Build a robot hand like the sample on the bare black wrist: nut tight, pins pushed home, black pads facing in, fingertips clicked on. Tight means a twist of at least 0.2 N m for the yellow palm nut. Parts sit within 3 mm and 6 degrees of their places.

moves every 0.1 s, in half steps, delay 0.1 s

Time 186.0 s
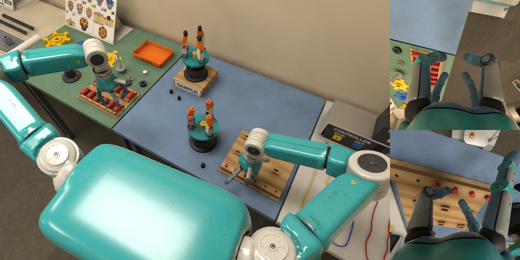C555 R544715354500600500453500588024t500481623i593500611m500519623r406500610e600638315 L418674414500600501548501412044t500529623i529500623m500471623r471500623e355613379

R498496498 B501500500
R497496494 B503500500
R495498491 B505500499
R493498487 L502498500 B507500498
R492496483 L504498500 B508500496
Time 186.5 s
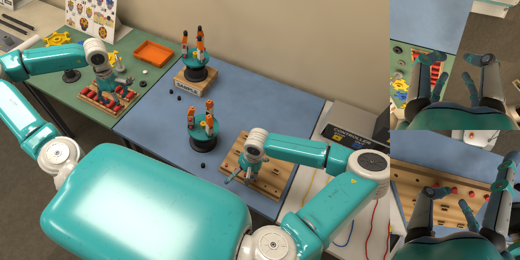C555 R544715354500600500453500588024t500481623i593500611m500519623r406500610e601638317 L418674416500600501548501412044t500529623i529500623m500471623r471500623e355613380

R490496479 L504496500500502500500 B510500495
R488496477e498494502 L504496500 B512500494
R488498477500498500500 L506496501 B513500493
R486496475 L506498501 B514499492
R485498470 B515499492
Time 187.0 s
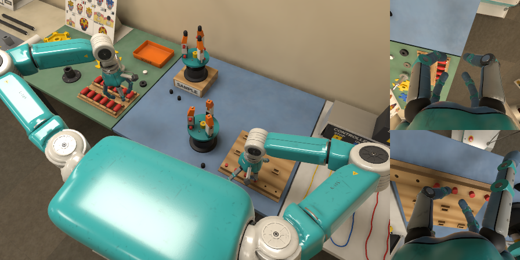C555 R544715354500600500453500588024t500481623i593500611m500519623r406500610e603637321 L423674422500600501547501412044t500529623i529500623m500471623r471500623e359613388

R485498472500498500500 B516499494
R482498476 L498496498 B516499494
R482498476500498500500 B516498494
R482498474 L498496496 B516498495
R484498478500498500500 L496498496 B515498498
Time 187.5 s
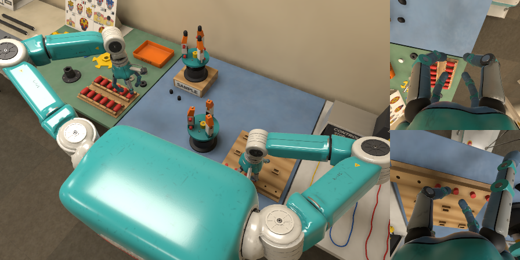C555 R545715354500600500454500589024t500481623i593500611m500519623r406500610e607638326 L429674430500600501545501411044t500529623i529500623m500471623r471500623e365613399

R484496480500496500500 L494498495 B514497499
R486496481 L494498495 B513497499
R488498483500498500500 L496498496500498500500 B511497500
R489498485 B510497500
R489496487 B508497500
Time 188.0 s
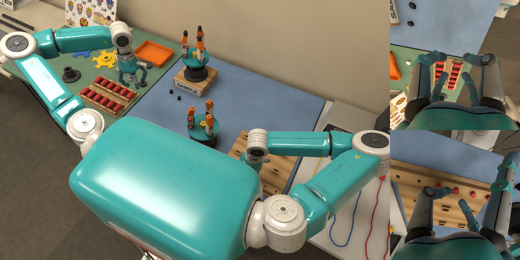C555 R545715354500600500454500589024t500481623i593500611m500519623r406500610e609639332 L434674438500600501543501410044t500529623i529500623m500471623r471500623e369613406

R493498491 B506497500
R495498491500498500500 L498496496 B505497500
hold
hold
hold
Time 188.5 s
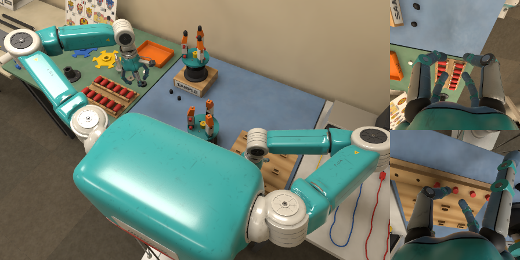C555 R545715355500600500453500588024t500481623i593500611m500519623r406500610e610640335 L436674440500600501544501410044t500529623i529500623m500471623r471500623e371613409

hold
hold
R500500500 B500500500
R498510500
R498520500
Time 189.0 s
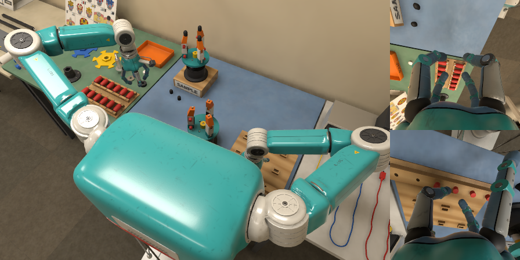C555 R545715355500600500453500588024t500481623i593500611m500519623r406500610e610640335 L436674440500600501544501410044t500529623i529500623m500471623r471500623e371613409

R498520502
R498518500t500503500m500496500r498500498
R498510498t500504500m500495500
R500502498m500495500
R500498500t500504501m500494500
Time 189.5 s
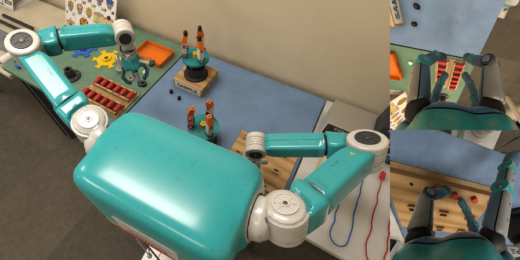C555 R544721355500600500453500588020t500483623i593500611m500517623r406500611e610644336 L436674440500600501544501410044t500529623i529500623m500471623r471500623e371613409

Rt500504501m500494500
Rt500505500m500494500
Rt500506500m500494500
Rt500503498m500496497
Rt500506496i502500498m500491494r499500499
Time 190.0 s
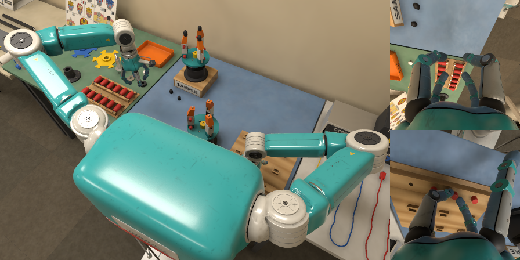C555 R544721355500600500453500588009t500488624i593500611m500511625r406500611e610644336 L436674440500600501544501410044t500529623i529500623m500471623r471500623e371613409

Rt500509494i499500501m500486491r502500501
Ri496500503m500486492r504500504
R500494498t500509495i495500504r505500504
R500480498i495500504r504500503
R500466498i495500504
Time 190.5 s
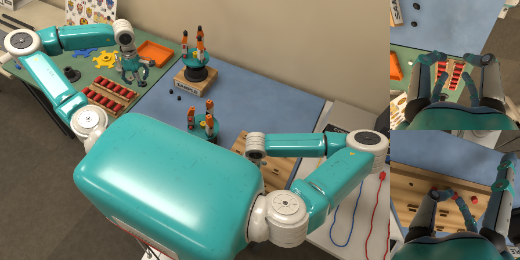C555 R544721355500600500453500588007t500489623i590500614m500510623r411500615e610644335 L436674440500600501544501410044t500529623i529500623m500471623r471500623e371613409

R498456500500500504500r503500502
R499450506495500510500
R500448520483500527500
R500446540472502546500r501500501
R502446566464502561500
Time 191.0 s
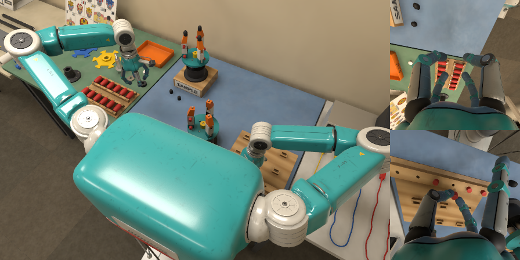C555 R544710357490599494453501588007t500489623i585500618m500510623r415500618e612637331 L436674440500600501544501410044t500529623i529500623m500471623r471500623e371613409

R502450589461502571500
R493464596461502571500
R485480593463502567500
R472494584466502563500
R459502572468502561500
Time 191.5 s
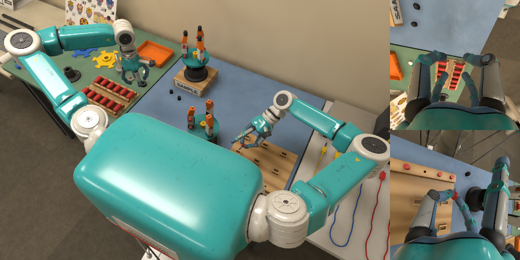C555 R542699379436568465454503589007t500489623i585500618m500510623r416500618e609649335 L436674440500600501544501410044t500529623i529500623m500471623r471500623e371613409

R448508563468502559500
R435512550466502557500
R430512536469502553500e386590539
R442508517478502540500e410572520
R459506504488502523500
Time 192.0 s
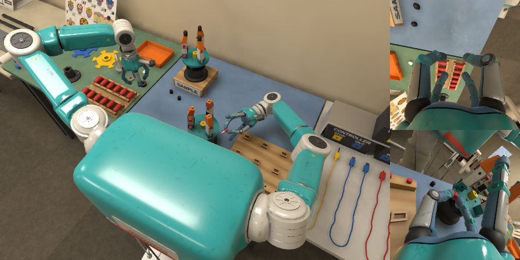C555 R529700394413517454454504588007t500489623i585500618m500510623r416500618e583674351 L436674440500600501544501410044t500529623i529500623m500471623r471500623e371613409

R480500500
hold
hold
hold
R500498498498500500500
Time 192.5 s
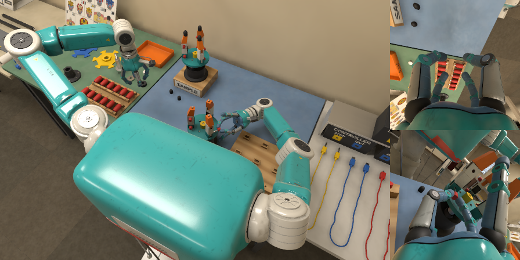C555 R521701395411500454454504589007t500489623i585500618m500510623r416500618e577678352 L436674440500600501544501410044t500529623i529500623m500471623r471500623e371613409

hold
R500496498500500500500
hold
hold
hold
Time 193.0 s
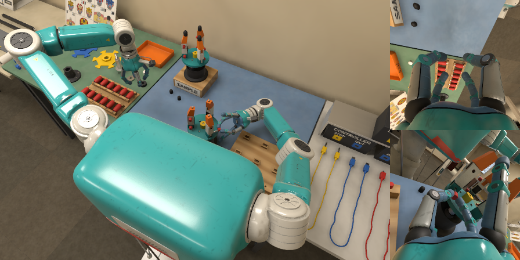C555 R521701395411500454454504589007t500489623i585500618m500510623r416500618e577679352 L436674440500600501544501410044t500529623i529500623m500471623r471500623e371613409

R498498500500502500500
R496496502
R494496499500502500500
R492496497
R493496493
R491496493
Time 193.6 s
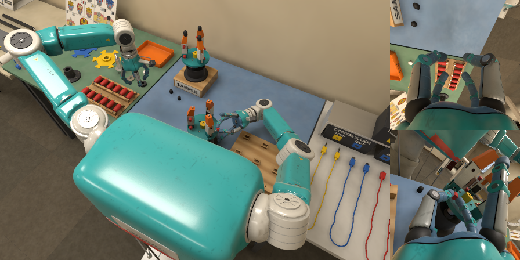C555 R520701395411500455455504589007t500489623i585500618m500510623r416500618e577679351 L436674440500600501544501410044t500529623i529500623m500471623r471500623e371613409

R492496495
hold
hold
R494498495
R487498491
